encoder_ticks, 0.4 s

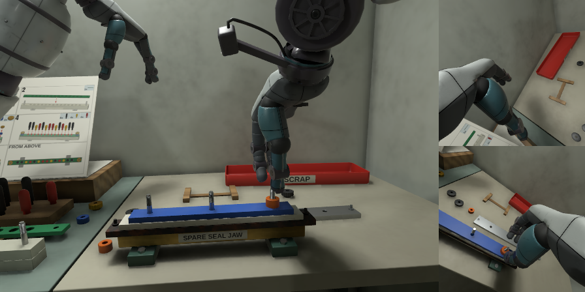R joints 142 44 -118 129 57 -49 65, 618 -29 121, 0 0 -100, 82 57 0, 33, tips 21 31 153, 33 84 155, 9 84 155. L joints 79 45 -7 119 51 -115 27, 676 359 313, 0 0 -100, -100 0 0, 119, tips 21 13 152, 30 -130 154, 6 -130 154. Torso joints 360. Base. Camera 231 -173 242, 83 53 -17, 53 -85 -3
3659,2543,709,3514,2694,1489,2788,33,21,31,153,33,84,155,9,84,155,2950,2555,1973,3407,2633,738,2360,119,21,13,152,30,-130,154,6,-130,154,360,0,0,2048

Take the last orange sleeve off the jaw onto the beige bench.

3614,2542,705,3509,2639,1488,2805,33,22,31,153,33,84,155,9,85,155,2950,2556,1973,3407,2633,737,2361,119,21,13,152,30,-130,154,6,-130,154,360,0,0,2048
